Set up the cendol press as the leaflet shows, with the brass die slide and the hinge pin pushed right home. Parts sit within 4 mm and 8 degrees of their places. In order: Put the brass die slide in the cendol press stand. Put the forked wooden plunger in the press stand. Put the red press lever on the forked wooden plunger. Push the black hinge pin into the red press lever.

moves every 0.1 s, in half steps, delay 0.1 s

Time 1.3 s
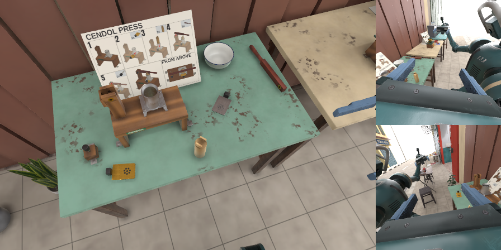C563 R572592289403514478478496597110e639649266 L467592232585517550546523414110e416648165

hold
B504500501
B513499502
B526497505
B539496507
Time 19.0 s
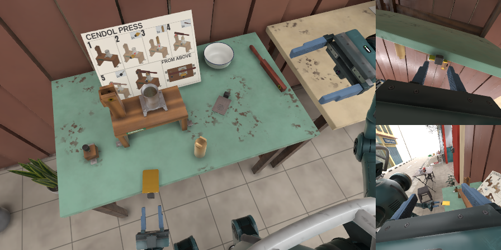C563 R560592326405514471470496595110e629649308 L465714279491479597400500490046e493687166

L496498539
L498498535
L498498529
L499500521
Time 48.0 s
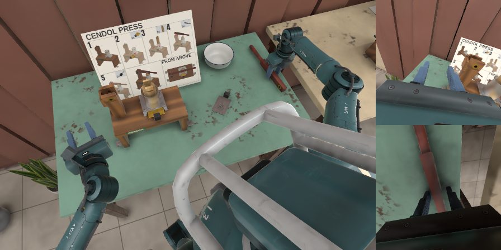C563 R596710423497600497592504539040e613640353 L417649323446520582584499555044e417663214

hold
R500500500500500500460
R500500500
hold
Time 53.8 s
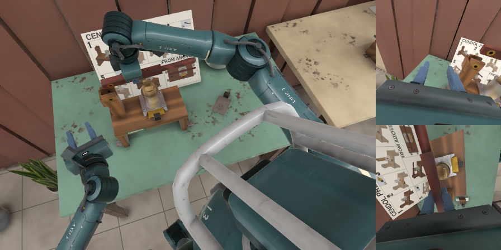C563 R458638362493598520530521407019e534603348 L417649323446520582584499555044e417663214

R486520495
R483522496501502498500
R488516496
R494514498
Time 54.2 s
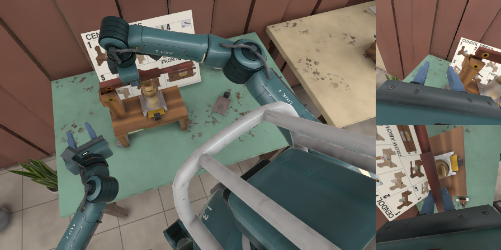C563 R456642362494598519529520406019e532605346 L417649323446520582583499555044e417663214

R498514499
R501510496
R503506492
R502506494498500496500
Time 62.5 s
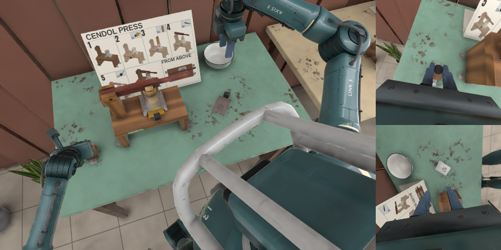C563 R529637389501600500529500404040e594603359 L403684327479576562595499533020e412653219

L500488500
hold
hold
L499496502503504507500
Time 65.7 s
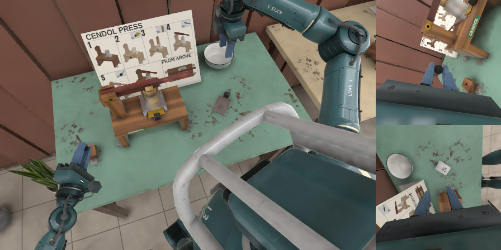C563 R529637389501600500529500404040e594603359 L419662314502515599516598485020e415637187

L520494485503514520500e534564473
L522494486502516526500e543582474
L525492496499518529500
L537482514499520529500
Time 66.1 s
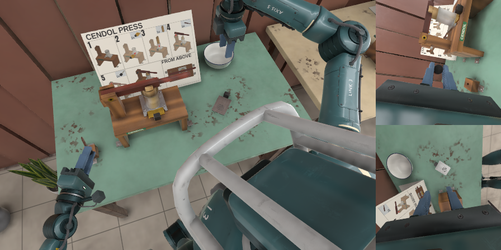C563 R529637389501600500529500404040e594603359 L425661312511515598498599485020e422651183

R500500500 L545476529498522528500
L549474545495522528500
L551474553495520528500
L547474555495518528500
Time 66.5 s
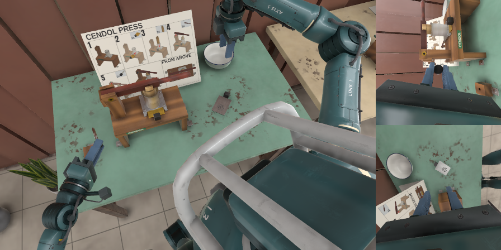C563 R529637389501600500529500404040e594603359 L435657319523522595474595484020e418655195

L543476550494518525500
L537478541495514521500
L528484530497510515500
L518490520498508510500
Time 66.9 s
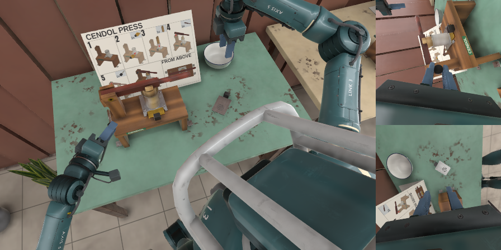C563 R529637389501600500529500404040e594603359 L443652329529530591456589484020e416659210

L509494511498506506500
hold
L502498501
hold
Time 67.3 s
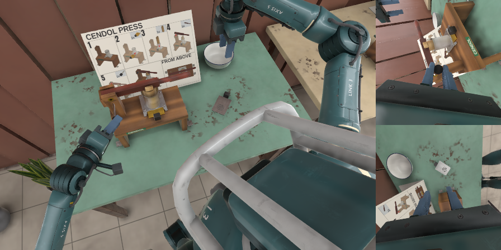C563 R529637389501600500529500404040e594603359 L445651331531532590452587485020e415659213

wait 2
L495500507500498500500
L491498516500496500500
L491498520500496500500
L492500519
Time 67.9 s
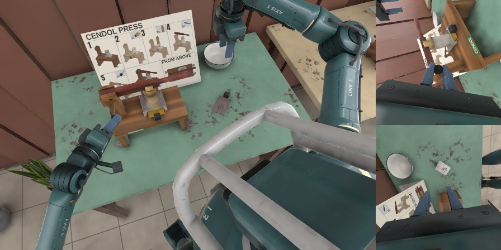C563 R529637389501600500529500404040e594603359 L444650334529532590453587484020e415660216

L495500514
L496500509
hold
hold
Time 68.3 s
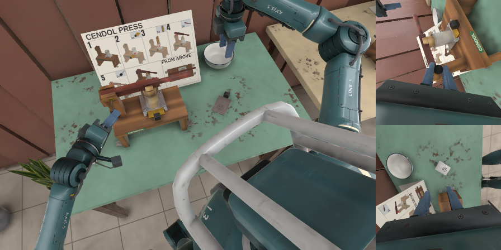C563 R529637389501600500529500404040e594603359 L443650336528532590453587484020e415661218

hold
L499500504
L497500515
L493500524498500499500
L492500529
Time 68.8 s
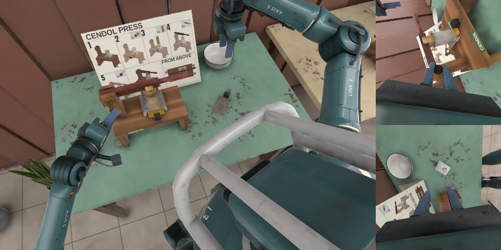C563 R529637389501600500529500404040e594603359 L442650338528532590453587484020e416661221

L492500529
L492500529
L492500526
L494500523
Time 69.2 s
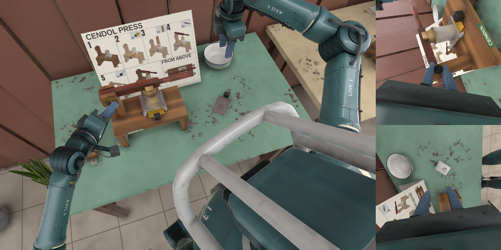C563 R529637389501600500529500404040e594603359 L440650345529533590453587483020e416662227

L496500517
L496500512
L499500509
hold
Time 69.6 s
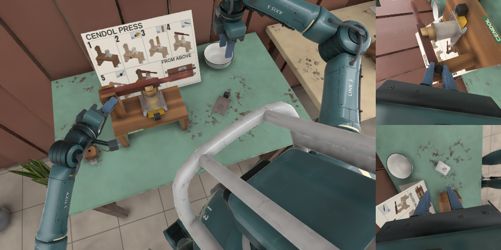C563 R529637389501600500529500404040e594603359 L439650347529533590453587483020e416662229

hold
L500502503500500500500
hold
hold
hold
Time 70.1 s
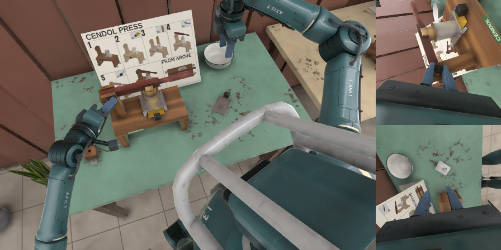C563 R529637389501600500529500404040e594603359 L439650347529533590453587484020e416662229

L500500500
hold
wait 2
L500500500500500500522
hold
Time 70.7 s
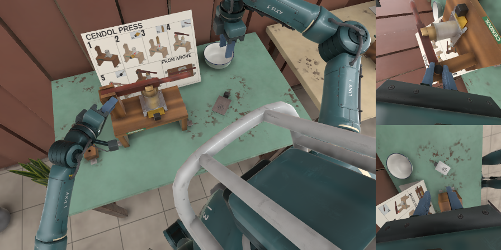C563 R529637389501600500529500404040e594603359 L439650347529533590453587483020e416662229

hold
hold
hold
hold
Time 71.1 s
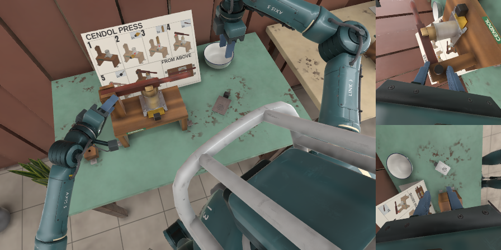C563 R529637389501600500529500404040e594603359 L439650347529533590453587483042e416662229

hold
L496496492
L491490479501498498508
L483484461
L479480446500500500511
L476476437
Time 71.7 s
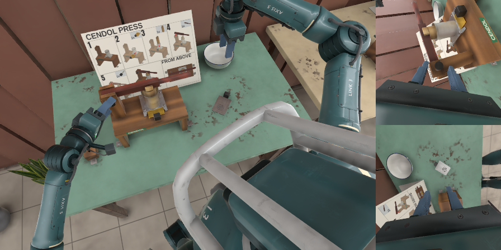C563 R529637389501600500529500404040e594603359 L437648342528532590454587483050e415660224

L475476431498500499505
L477478435
L480480445500500500500
L486484458
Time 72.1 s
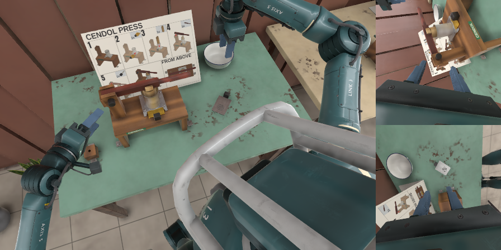C563 R529637389501600500529500404040e594603359 L432642326528533590454587483060e413652206

L492490473
L495494487
hold
L498500499
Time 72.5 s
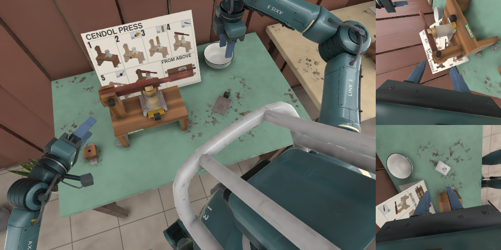C563 R529637389501600500529500404040e594603359 L430640321528533590454587483060e413649202

hold
hold
hold
hold
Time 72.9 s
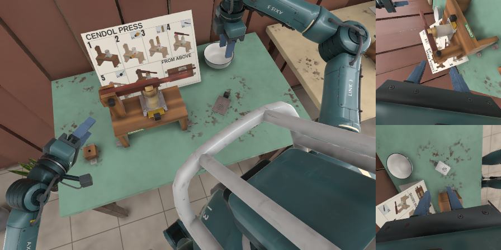C563 R529637389501600500529500404040e594603359 L430640321528533590454587483060e413649201

hold
hold
hold
hold
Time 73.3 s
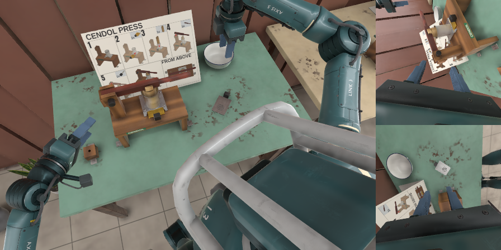C563 R529637389501600500529500404040e594603359 L430640321528533590454587483060e413649201

done
